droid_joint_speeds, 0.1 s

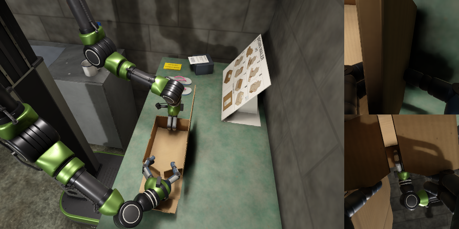R joints 20 5 58 85 -67 153, 473 -122 89, -5 97 -23, -99 -3 11, 61, tips 0 -38 140, 12 40 143, -12 40 142. L joints -17 6 76 -22 -89 -71, 473 108 17, 0 -29 -96, 0 96 -29, 5, tips 0 10 124, 12 -12 130, -12 -12 130. Torso joints 786. Base. Camera 577 -500 804, -12 65 -75, 99 17 0

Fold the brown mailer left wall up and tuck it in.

[0.00, 0.00, 0.01, 0.00, 0.00, 0.00, 0.49, 0.000, 0.000, 0.000, 0.000, 0.000, 0.000, 0.000, 0.000, 0.000, 0.14, -0.01, -0.03, 0.22, 0.15, -0.12, 1.00, 0.000, -0.072, -0.053, 0.000, 0.061, -0.035, 0.000, 0.061, -0.035, 0.000, 0.000, 0.000, 0.00]
